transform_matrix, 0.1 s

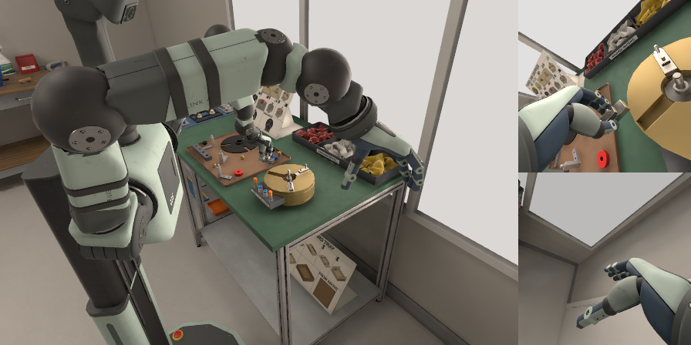R 525 -250 458, 0 0 -100, 100 0 0, 81, tips 13 -10 103, 18 89 104, 3 89 105, -11 90 102. L 378 431 122, 0 0 -100, -56 -83 0, 15, tips 13 -25 104, 20 -53 105, 5 -53 105, -9 -36 46. Base. Camera 336 -665 762, 1 84 -54, 100 -6 -7
right matrix: 0.000 1.000 -0.002 0.525 1.000 0.000 -0.001 -0.250 -0.001 -0.002 -1.000 0.458; gripper: 0.081; thumb: 0.013 -0.010 0.103; index: 0.018 0.089 0.104; middle: 0.003 0.089 0.105; ring: -0.011 0.090 0.102
left matrix: 0.829 -0.560 0.003 0.378 -0.560 -0.829 0.003 0.431 0.001 -0.004 -1.000 0.122; gripper: 0.015; thumb: 0.013 -0.025 0.104; index: 0.020 -0.053 0.105; middle: 0.005 -0.053 0.105; ring: -0.009 -0.036 0.046
base: 0.000 0.000 0.000

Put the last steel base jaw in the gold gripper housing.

right matrix: 0.000 1.000 -0.003 0.525 1.000 0.000 -0.001 -0.250 -0.001 -0.003 -1.000 0.458
left matrix: 0.844 -0.536 0.004 0.396 -0.536 -0.844 -0.007 0.395 0.007 0.004 -1.000 0.118; gripper: 0.000; thumb: 0.014 -0.038 0.100; index: 0.019 -0.048 0.103; middle: 0.005 -0.047 0.103; ring: -0.009 -0.036 0.047
